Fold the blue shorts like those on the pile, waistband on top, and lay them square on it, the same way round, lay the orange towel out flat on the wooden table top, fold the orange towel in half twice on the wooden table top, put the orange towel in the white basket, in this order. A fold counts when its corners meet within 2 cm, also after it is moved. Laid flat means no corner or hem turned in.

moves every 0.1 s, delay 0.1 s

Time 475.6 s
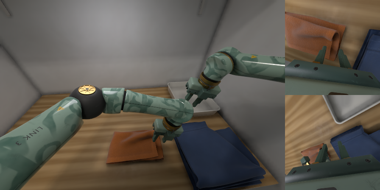C540 R555589338484598511597518486035e617527282 L519620311475597498597525506040e464549301 E500540

L498497493500500497500
L498498492501500495500
L498498491500500494497
L497498492500500495500
L497499492500500495500
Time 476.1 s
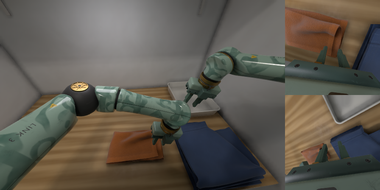C540 R555589338484598511597518486035e617527282 L518619307481598499598519506034e458548303 E500540

L497499493500500496500
L497499494500500497500
L498499496500500498500
hold
hold
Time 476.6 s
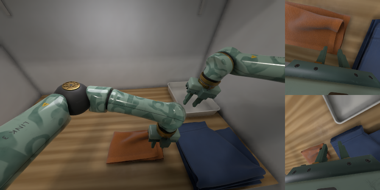C540 R555589338484598511597518486035e617527282 L517618304488599499599512506034e453549304 E500540

hold
L500502499
L499505498500499500500
L498508497
L497510497
L497511497500499499500
